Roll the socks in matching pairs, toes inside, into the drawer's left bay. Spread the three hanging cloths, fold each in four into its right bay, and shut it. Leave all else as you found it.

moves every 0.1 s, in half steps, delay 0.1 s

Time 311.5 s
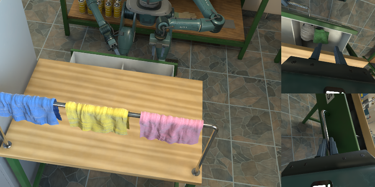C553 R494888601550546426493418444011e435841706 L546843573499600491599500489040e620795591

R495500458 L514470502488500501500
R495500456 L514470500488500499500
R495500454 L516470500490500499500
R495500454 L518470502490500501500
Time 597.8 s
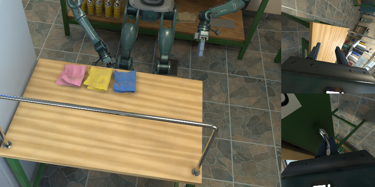C553 R488888563549546426507583556011e421815646 L601823553492565424493424436049e665792640

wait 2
R501504508
R501504514
R503504524
R506504534
R506504542
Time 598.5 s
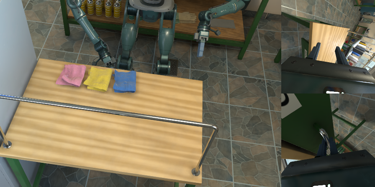C553 R488888564549546426507583556011e421815646 L601823553492565424493424435049e665792640

R507504544
R505504544
R505504544
R505504544
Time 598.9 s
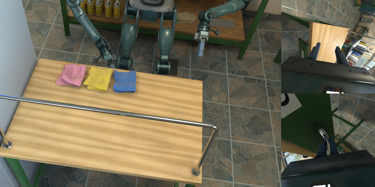C553 R489888570548546426507583556011e419814649 L601823553492565424493424436049e665792640

R505504544
R505504544
R505504544
R505504544
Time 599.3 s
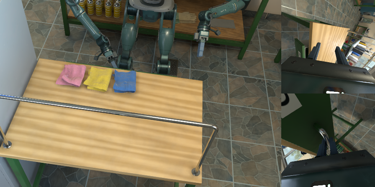C553 R490888576548546425507583555011e418814651 L601823553492565424493424436049e665792640

R505506544
R505506546
R505506546
R505506546
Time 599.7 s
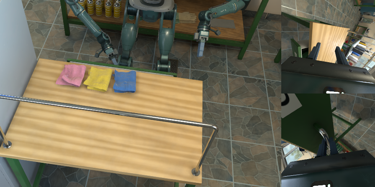C553 R491888582548546425507583555011e416814654 L601823553492565424493424436049e665792640

R505506544
R505506546
R505506546
R505506546
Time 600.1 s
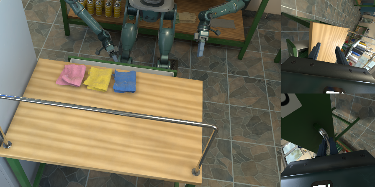C553 R491888588548546425507583555011e415814657 L601823553492565424493424436049e665792640

R505506544
R505506546
R505506548
R505506548
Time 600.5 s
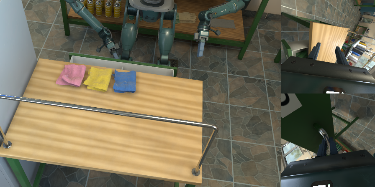C553 R492888594548546425507583555011e414814660 L601823553492565424493424436049e665792640

R505506546
R505506546
R505506546
R505506546
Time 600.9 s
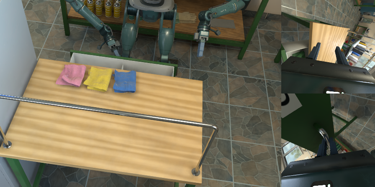C553 R493888600548545425507583555011e413814662 L601823553492565424493424436049e665792640

R505506546
R505506544
R504506542
R502506536
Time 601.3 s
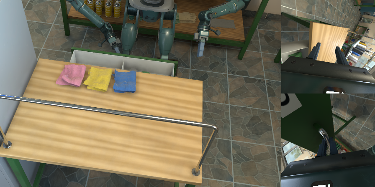C553 R494888606548545425507583555011e412814665 L601823553492565424493424436049e665792640

R501506528
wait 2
R500506516
R500506518
R500506520
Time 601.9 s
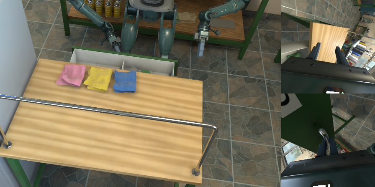C553 R494888608548545425507583555011e412814666 L601823553492565424493424436049e665792640

R501506524
R501506528
R501506530
R501506528
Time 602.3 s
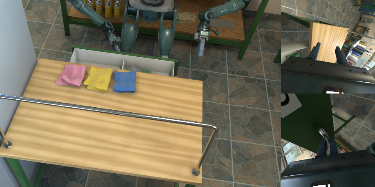C553 R494888610548545425507583555011e412814667 L601823553492565424493424436049e665792640

R501506528
R501506528
R501506530
R501506528
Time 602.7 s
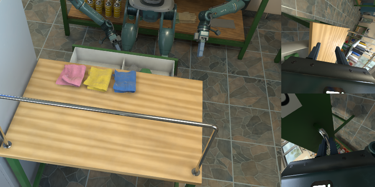C553 R494888612548545425507583555011e412815668 L601823553492565424493424436049e665792640

R501506528
R501506528
R501506530
R501506530
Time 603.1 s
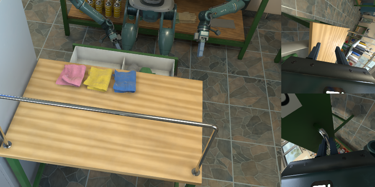C553 R495888615548545425507583555011e412815669 L601823553492565424493424436049e665792640

R501506528
R501506528
R501508528
R501508528
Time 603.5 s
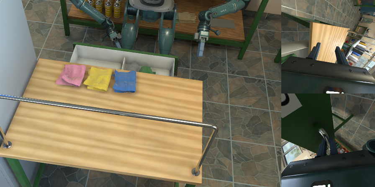C553 R495888617548545425507583555011e411815670 L601823553492565424493424436049e665792640

R501508528
R501508530
R501508528
R501508526
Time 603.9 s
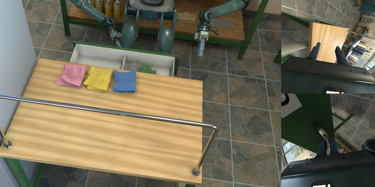C553 R495888620548545425507583555011e411815671 L601823553492565424493424436049e665792640

R500508522
hold
hold
R500500500500500500500
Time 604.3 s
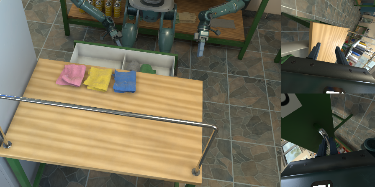C553 R495888621548545425507583555011e411815672 L601823553492565424493424436049e665792640

hold
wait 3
R500502504
R499504510504498500500
R499506512506498499510
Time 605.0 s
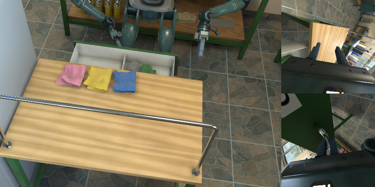C553 R495888621548545425507583555011e411815672 L601823553492565424493424436049e665792640

R499508512506498499505
R499504508502498500514
R498504504
hold
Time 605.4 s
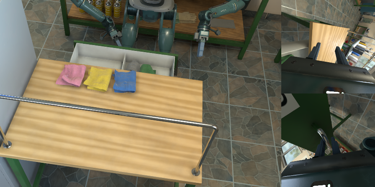C553 R495888622549546426507582556025e411815672 L601823553492565424493424436049e665792640

hold
R502500498500500500510
R500500500
hold
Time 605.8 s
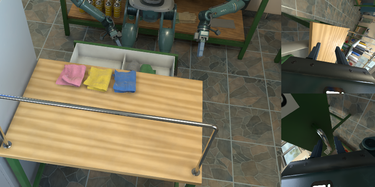C553 R495889622549547426507582556039e411815672 L601823553492565424493424436049e665792640

hold
R496496504
R488488515
R481480526
